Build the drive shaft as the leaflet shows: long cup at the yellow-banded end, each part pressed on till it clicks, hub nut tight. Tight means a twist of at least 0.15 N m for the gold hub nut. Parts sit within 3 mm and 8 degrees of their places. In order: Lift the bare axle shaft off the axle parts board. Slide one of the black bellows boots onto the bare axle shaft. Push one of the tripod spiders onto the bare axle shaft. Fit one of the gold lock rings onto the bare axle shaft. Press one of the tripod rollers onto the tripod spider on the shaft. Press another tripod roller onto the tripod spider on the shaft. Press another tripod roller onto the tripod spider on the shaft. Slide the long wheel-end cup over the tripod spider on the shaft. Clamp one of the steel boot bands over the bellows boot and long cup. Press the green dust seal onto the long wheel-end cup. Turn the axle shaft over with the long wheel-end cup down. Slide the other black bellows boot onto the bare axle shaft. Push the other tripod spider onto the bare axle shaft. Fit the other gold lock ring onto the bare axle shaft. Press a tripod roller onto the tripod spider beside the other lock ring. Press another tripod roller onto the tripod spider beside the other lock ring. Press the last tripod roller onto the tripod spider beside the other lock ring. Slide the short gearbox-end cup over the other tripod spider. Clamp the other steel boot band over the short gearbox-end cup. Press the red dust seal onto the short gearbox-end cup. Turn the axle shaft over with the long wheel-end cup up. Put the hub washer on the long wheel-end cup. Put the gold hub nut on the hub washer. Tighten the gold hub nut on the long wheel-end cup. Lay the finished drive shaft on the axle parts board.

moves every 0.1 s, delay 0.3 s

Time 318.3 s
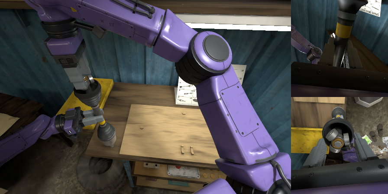C545 R455560328500600500512500401062e532535314 L458606331597499525475500597025e377584241 E477545

R562522512508516514500e586525521
R566528517509518515500e589534514
R567531519508518513500e586537504
R567533519507517511500e581540494
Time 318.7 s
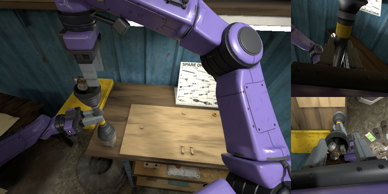C545 R469556326494600505504505400059e550533317 L458606331597498525475499597025e377584241 E477545

R567533519506515508500e575540486
R568533519506513505500e570540478
R569533520505511502500e565539471
R570534520503509500500e557538466
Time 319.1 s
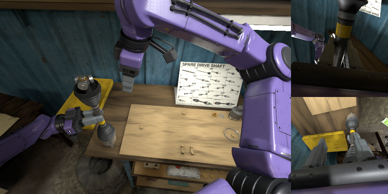C545 R491566332480596518482515403059e579546320 L458606331597499524476500597025e376584241 E477545

R571535519502507497500e551537462
R571535518501505495500
R571535518500503493500
R571535518500501491500
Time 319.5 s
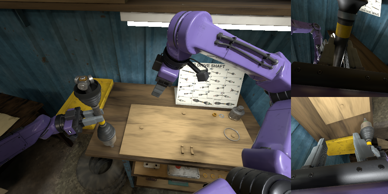C545 R515578339478594527467519408059e603560311 L458606331597499524476500597025e377584241 E477545

R572535518499499488500
R572535518498497485500
R573535518497496483500
R573535518497495482500
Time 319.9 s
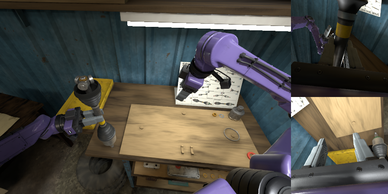C545 R539590346485595529465522409059e617571296 L458606331597499524476500597025e377584241 E477545

R574536518496492480500
R574536518496490477500
R574535519495488475500
R574534519495488474500
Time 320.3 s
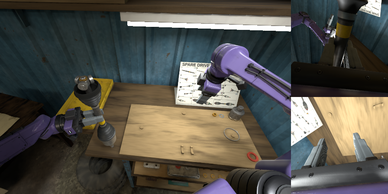C545 R561601352498596526472525407059e623576285 L458606331597499525475500597025e377584241 E477545

R574533519495486472500
R575533519495484470500
R575532520495482468500
R574532521495480466500
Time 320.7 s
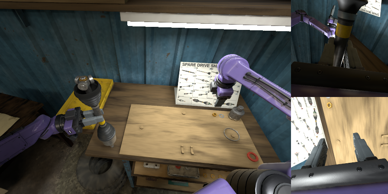C545 R590615360524595522493524403059e624579280 L458606331597499525475500597025e377584241 E477545

R571531521495480467500
R565532519495481470500
R550533515497486477500
R535533510498491485500
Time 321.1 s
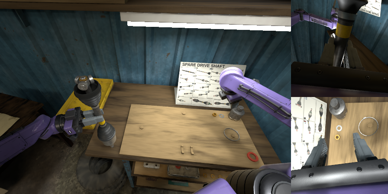C545 R616626367552582523520515403059e625580279 L458606331597499525475500597025e377584241 E477545

R519526506
R510518503500497497500
hold
hold
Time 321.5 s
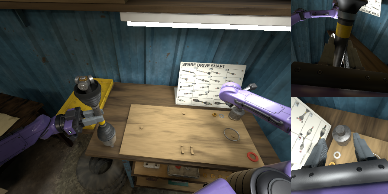C545 R633637372568567530538502408059e624580280 L458606331597499525475500597025e376584241 E477545

hold
hold
hold
R503502500
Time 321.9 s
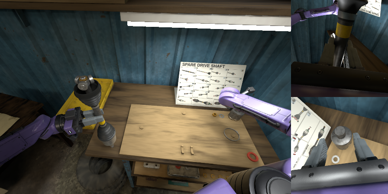C545 R637643374570564532541500409059e624580281 L458606331597499525475500597025e377584241 E477545

R506505501
R513511505
R519517508
R524520510500501500500
R524521509
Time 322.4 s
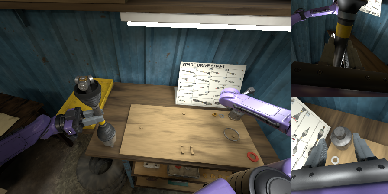C545 R638644374570564532541500409059e624580281 L458606331597499525475500597025e377584241 E477545

R521517507
R516513505
R510508503
R505504502
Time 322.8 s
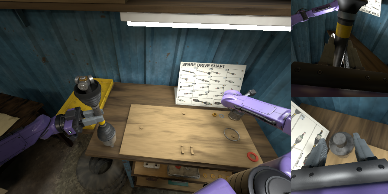C545 R645650377570564531540500408059e622580285 L458606331597499525475500597025e377584241 E477545

hold
R501500500500500500460
R500500499500500500460
R500500499500500500460
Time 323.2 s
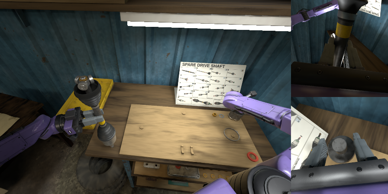C545 R650654379570564531540500408059e621580288 L458606331597499525475500597025e377584241 E477545

R500500499500499500490
R500499499500500500490
R500496499500500500490
R500491499
R498479499
R493466501500499500500
